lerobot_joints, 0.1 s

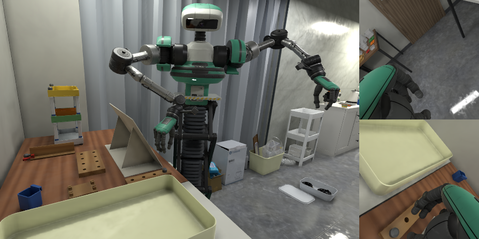R joints 81 39 -122 116 -147 84 -48, 391 -162 138, 1 0 -100, 80 -60 1, 29, tips 14 24 125, 25 67 126, 7 69 125, -10 40 65, -21 39 59. L joints 37 123 -59 119 79 -32 43, 341 534 345, 0 -1 -100, -91 -40 0, 11, tips 15 -28 124, 16 -65 125, 6 -43 74, -10 -41 66, -21 -39 60. Torso joints 414. Base. Camera 1199 -126 479, -97 2 -25, 1 100 4
{"right_j1.pos": 81.0, "right_j2.pos": 39.5, "right_j3.pos": -121.8, "right_j4.pos": 115.8, "right_j5.pos": -147.2, "right_j6.pos": 83.7, "right_j7.pos": -47.8, "right_grip.pos": 30, "right_thumb_x.pos": 14.5, "right_thumb_y.pos": 23.9, "right_thumb_z.pos": 124.6, "right_index_x.pos": 24.9, "right_index_y.pos": 67.0, "right_index_z.pos": 126.0, "right_middle_x.pos": 6.7, "right_middle_y.pos": 69.1, "right_middle_z.pos": 125.3, "right_ring_x.pos": -9.8, "right_ring_y.pos": 40.3, "right_ring_z.pos": 65.1, "right_little_x.pos": -20.9, "right_little_y.pos": 38.9, "right_little_z.pos": 58.9, "left_j1.pos": 36.8, "left_j2.pos": 123.1, "left_j3.pos": -58.8, "left_j4.pos": 119.3, "left_j5.pos": 79.4, "left_j6.pos": -31.7, "left_j7.pos": 43.3, "left_grip.pos": 12, "left_thumb_x.pos": 15.4, "left_thumb_y.pos": -28.2, "left_thumb_z.pos": 124.1, "left_index_x.pos": 15.5, "left_index_y.pos": -65.4, "left_index_z.pos": 125.0, "left_middle_x.pos": 6.4, "left_middle_y.pos": -43.5, "left_middle_z.pos": 74.3, "left_ring_x.pos": -9.7, "left_ring_y.pos": -40.6, "left_ring_z.pos": 66.1, "left_little_x.pos": -20.9, "left_little_y.pos": -38.8, "left_little_z.pos": 59.8, "t1.pos": 414.2, "forward.pos": 0.0, "left.pos": 0.0, "turn_left.pos": 0.0}

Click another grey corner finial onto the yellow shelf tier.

{"right_j1.pos": 76.5, "right_j2.pos": 36.9, "right_j3.pos": -124.9, "right_j4.pos": 110.2, "right_j5.pos": -153.3, "right_j6.pos": 77.9, "right_j7.pos": -47.6, "right_grip.pos": 37, "right_thumb_x.pos": 15.3, "right_thumb_y.pos": 21.1, "right_thumb_z.pos": 124.5, "right_index_x.pos": 23.9, "right_index_y.pos": 72.0, "right_index_z.pos": 125.0, "right_middle_x.pos": 6.6, "right_middle_y.pos": 72.3, "right_middle_z.pos": 125.6, "right_ring_x.pos": -9.9, "right_ring_y.pos": 40.4, "right_ring_z.pos": 65.2, "right_little_x.pos": -20.6, "right_little_y.pos": 38.9, "right_little_z.pos": 59.1, "left_j1.pos": 36.9, "left_j2.pos": 123.2, "left_j3.pos": -58.8, "left_j4.pos": 119.4, "left_j5.pos": 79.4, "left_j6.pos": -31.7, "left_j7.pos": 43.3, "left_grip.pos": 12, "left_thumb_x.pos": 15.4, "left_thumb_y.pos": -28.2, "left_thumb_z.pos": 124.0, "left_index_x.pos": 15.4, "left_index_y.pos": -65.3, "left_index_z.pos": 124.9, "left_middle_x.pos": 6.4, "left_middle_y.pos": -43.7, "left_middle_z.pos": 74.0, "left_ring_x.pos": -9.7, "left_ring_y.pos": -40.7, "left_ring_z.pos": 66.1, "left_little_x.pos": -20.7, "left_little_y.pos": -38.8, "left_little_z.pos": 59.8, "t1.pos": 414.2, "forward.pos": 0.0, "left.pos": 0.0, "turn_left.pos": 0.0}
